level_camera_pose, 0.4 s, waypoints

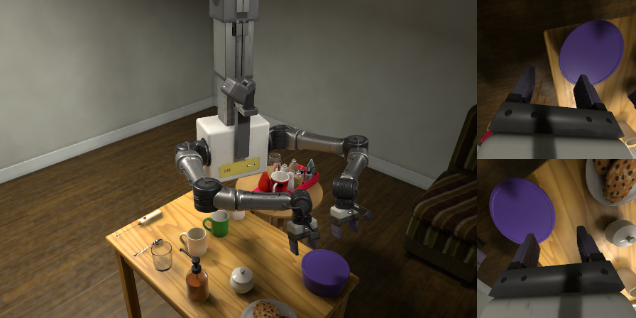R 245 925 962, 11 97 -23, -89 0 -45, 65. L 416 926 1049, 12 96 -24, -89 0 -45, 68. Base. Camera 1118, 1 51 86, 100 -2 0
R561731491511597477411500455065 L604731512512596476411500455068 B500500500

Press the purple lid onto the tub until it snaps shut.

R561730491512597477411500455094 L604730513511597477411500455094
